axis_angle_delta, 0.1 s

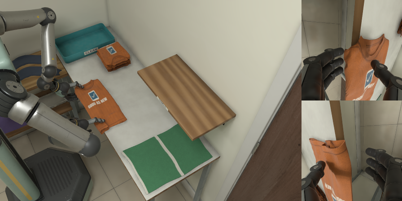R 370 -148 757, 64 0 -76, -76 0 -64, 86, tips 0 -66 145, 23 37 146, 0 38 146, -23 36 146. L 385 138 766, 65 0 -76, 76 1 65, 57, tips 0 50 145, 23 -25 147, 0 -25 147, -23 -25 147. Base. Camera 151 -1064 2130, 33 53 -78, 85 -53 1

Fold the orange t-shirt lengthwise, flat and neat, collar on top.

right position: 0.3 0.0 0.2; rotation: -0.20 -0.96 0.18 0.1; gripper: 8.1; thumb: 0.0 0.0 0.0; index: 0.0 -0.5 0.0; middle: 0.0 -0.5 0.0; ring: 0.0 -0.5 0.0
left position: 0.3 0.0 0.1; gripper: 5.2; thumb: 0.0 0.0 0.0; index: 0.0 0.6 0.0; middle: 0.0 0.5 0.0; ring: 0.0 0.5 0.0
base: 0.0 0.0 0.0
